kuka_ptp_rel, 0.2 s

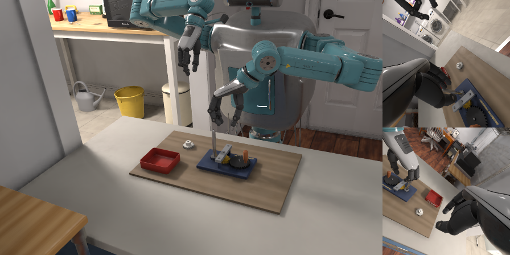R joints 135 27 -83 115 -93 96 -93, 469 -64 245, 0 0 -100, 100 0 0, 12, tips 15 28 125, 16 66 125, 6 44 75. L joints 108 42 -78 96 104 -67 -31, 561 117 144, 17 2 -99, -15 99 0, 24, tips 15 -27 124, 21 -66 125, 4 -66 125. Torso joints 188. Base. Camera 1330 564 614, -70 -53 -48, -57 82 -7

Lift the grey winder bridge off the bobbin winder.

R: GRIP(12.6)
L: PTP_REL {A1 -3.71, A2 0.51, A3 -1.07, A4 1.20, A5 -2.70, A6 2.56, A7 -1.09}
L: GRIP(23.8)
